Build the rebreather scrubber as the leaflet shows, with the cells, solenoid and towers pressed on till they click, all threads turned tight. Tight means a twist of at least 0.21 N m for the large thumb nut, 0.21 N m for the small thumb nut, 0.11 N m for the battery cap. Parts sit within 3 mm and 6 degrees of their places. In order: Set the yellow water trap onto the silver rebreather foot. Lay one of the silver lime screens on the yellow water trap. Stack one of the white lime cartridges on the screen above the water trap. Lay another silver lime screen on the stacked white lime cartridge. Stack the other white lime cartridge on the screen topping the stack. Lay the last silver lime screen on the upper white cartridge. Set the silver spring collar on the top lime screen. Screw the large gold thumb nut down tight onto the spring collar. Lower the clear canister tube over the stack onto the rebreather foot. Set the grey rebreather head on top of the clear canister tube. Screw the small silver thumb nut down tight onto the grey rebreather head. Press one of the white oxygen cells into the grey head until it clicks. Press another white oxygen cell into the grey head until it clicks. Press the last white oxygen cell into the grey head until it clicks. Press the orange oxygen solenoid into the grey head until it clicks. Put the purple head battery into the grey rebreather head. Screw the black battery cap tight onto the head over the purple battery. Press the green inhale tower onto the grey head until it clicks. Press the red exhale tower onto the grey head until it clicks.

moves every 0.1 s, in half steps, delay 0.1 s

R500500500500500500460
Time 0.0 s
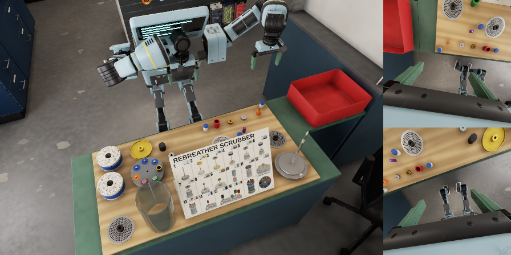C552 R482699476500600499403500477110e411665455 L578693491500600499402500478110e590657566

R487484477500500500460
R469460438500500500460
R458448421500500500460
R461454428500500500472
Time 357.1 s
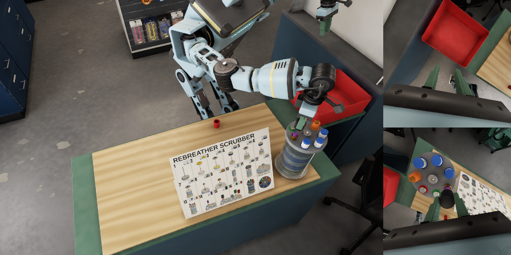C552 R592685394500600500451500413032e527652429 L661682538515597479423499437036e657649623

hold
hold
R500512500
R499522499
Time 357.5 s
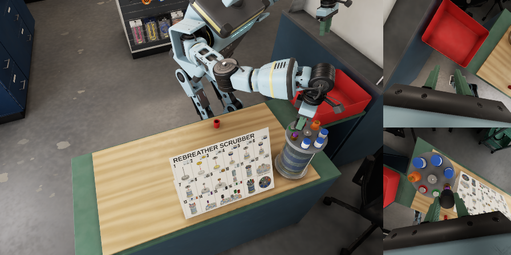C552 R592686394500600500451500413032e527653428 L661682538515597479423499437036e657649623

R499518499
hold
R500500500
hold
hold
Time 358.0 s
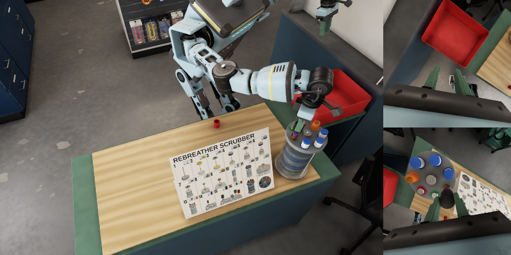C552 R592688393500600500451500413032e526654428 L661682538515597479423499437036e657649623

R501524501
R503544503501500501500
R501540501
R500520500
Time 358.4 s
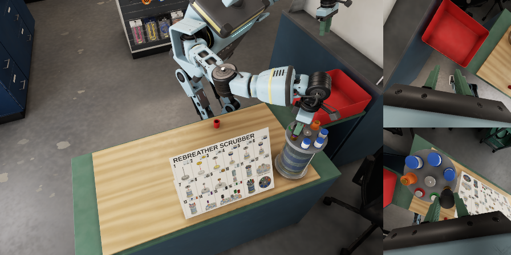C552 R592695394499600501451500413032e525658427 L661682538515597479423499437036e657649623

hold
R500502500
hold
hold
R500502500
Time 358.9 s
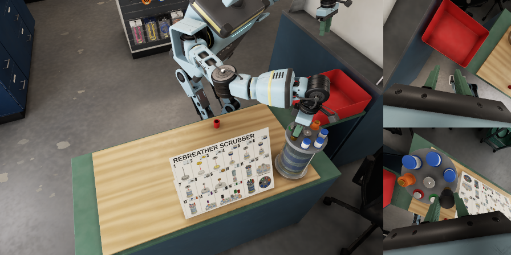C552 R592696394499600501451500413032e525658427 L661682538515597479423499437036e657649623

R500504500
R500506500
R500506500
R500506497
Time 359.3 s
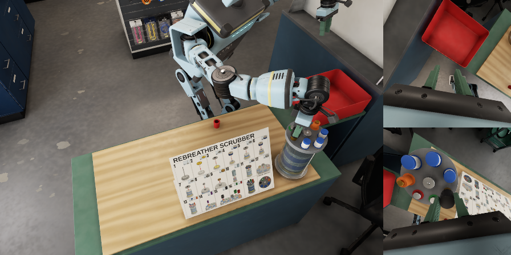C552 R592697394499600501451500413032e525659427 L661682538515597479423499437036e657649623

hold
hold
R503500500
hold
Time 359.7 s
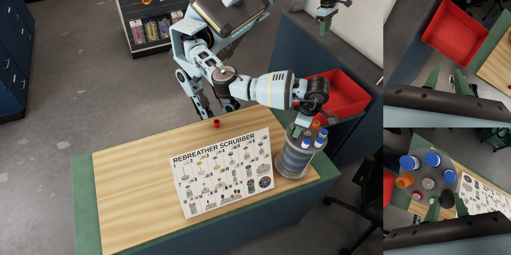C552 R592697393499600501451500413032e525659427 L660682538515597479423499437036e657649623

R501500501
R500500503
hold
R499500501
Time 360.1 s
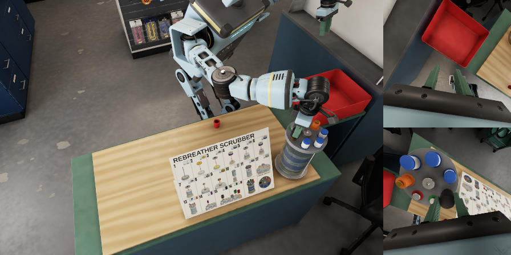C552 R592697394499600500451500413032e525659427 L661682538515597479423499437036e657649623

R497500500
hold
R499500499
R500500497
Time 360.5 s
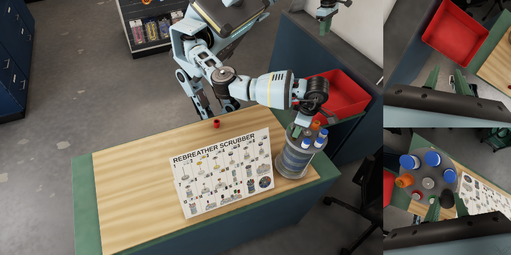C552 R592697393500600501451500413032e525659427 L661682538515597479423499437036e657649623

hold
R501500499
R501502501
R501504501
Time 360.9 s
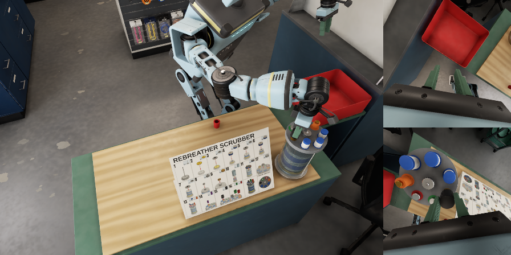C552 R592697393499600501451500413032e525659427 L661682538515597479423499437036e657649623

R500508500
R500508500
R499508501
R500510500
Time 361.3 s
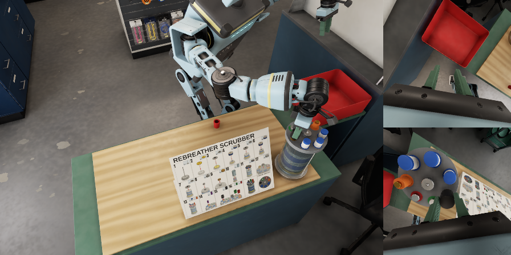C552 R592699394499600500451500413032e525660426 L661682538515597479423499437036e657649623

R500510500
R500510500
R500512500
R500514500
hold
R500502500
hold
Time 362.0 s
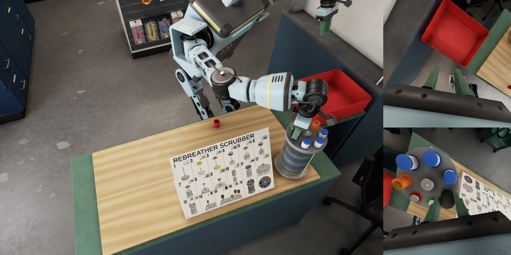C552 R592700394499600500451500413032e525661426 L660682538515597479423499437036e657649623

hold
hold
hold
hold
R500502500500544500500
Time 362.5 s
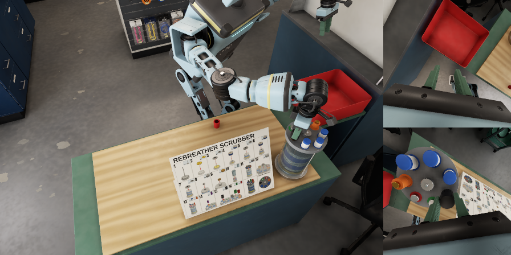C552 R592700394499600500451500413032e524661426 L661682538515597479423499437036e657649623

R499502499500588500500
R499502499500602500500
R499502499500604500500
R499502499500604500500e496498498
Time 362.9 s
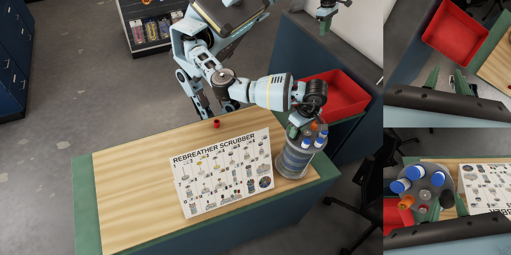C552 R592700393500600501406500466032e524662426 L661682538515597479423499437036e657649623

R499502499500602500500
R499502499499604501500
R497502500499604501500
R497502500500604500500
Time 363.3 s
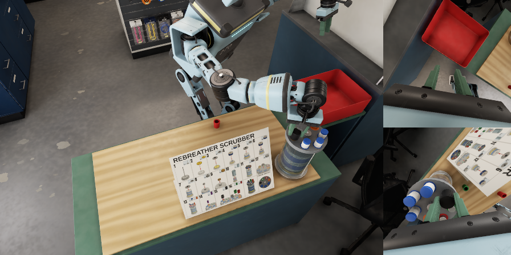C552 R592700393501600500409501542032e523663426 L661682538515597479423499437036e657649623

R499502501500604500500e497500497
R499502501499604501500
R499502501500604500500
R499502501500604500500
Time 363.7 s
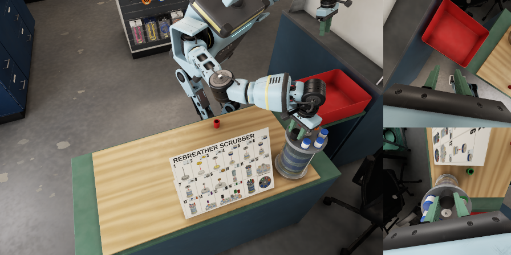C552 R591700394502600500466501594032e523663426 L661682538515597479423499437036e657649623

R500502500499596501500e500498500
R500502500500560500500
hold
hold
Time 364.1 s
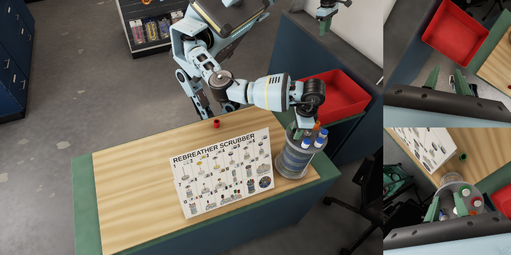C552 R591700394501600499511501599032e523663426 L661682538515597479423499437036e657649623

R500502500500500500500
hold
R500502500499492501510
R500502500499454501508
R500500500500412500500
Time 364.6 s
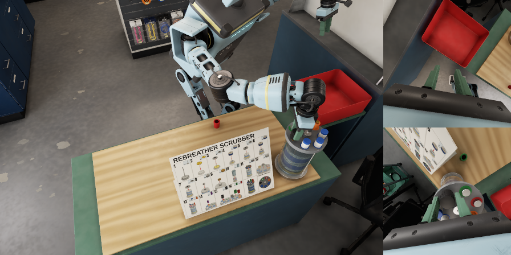C552 R591700394501600499497501600040e523663426 L661682538515597479423499437036e657649623

R500498500500392500500
R499500499500390500500
R500500500499390501500e497492500
R500500500499390501500
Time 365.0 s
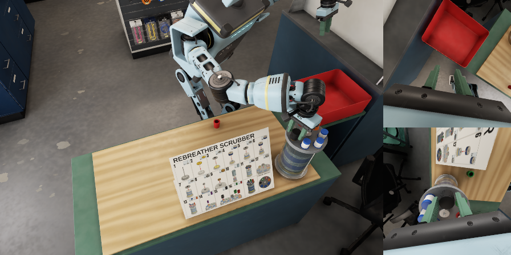C552 R591700394501600499425501566040e523663425 L661682538515597479423499437036e657649623

R500498500500392500500
R500500500500390500500
R500500500499390501500e500494500
R500502500499390501500
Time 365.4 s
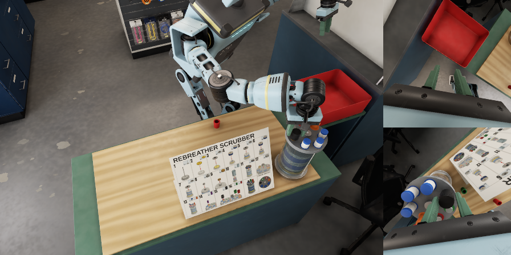C552 R591700394501600499401501489040e522662425 L661682538515597479423499437036e657649623

R500500500500390500500
R500502500500390500500
R500500500499392501500e500494500
R500500500499390501500
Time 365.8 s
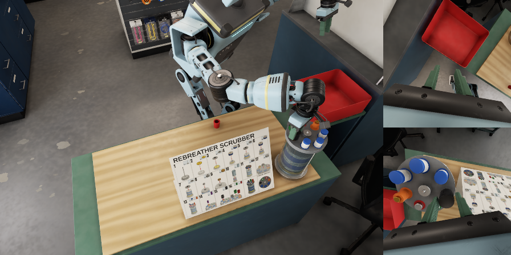C552 R591700394501600499441500419040e522662425 L661682538515597479423499437036e657649623

R500498500500390500500
R500500500499390501500
R500500500499390501500e500494500
R500500500499390501500
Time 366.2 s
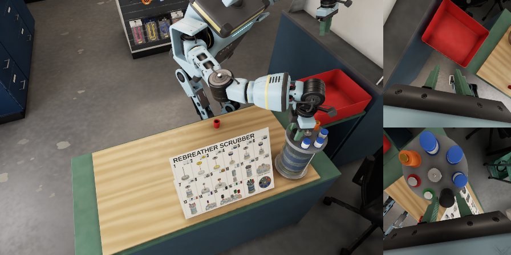C552 R591700394501600499520499402040e522661425 L661682538515597479423499437036e657649623

R500500500500392500500
R500500500500390500500
R500500500499390501500e500494500
R500500500499390501500
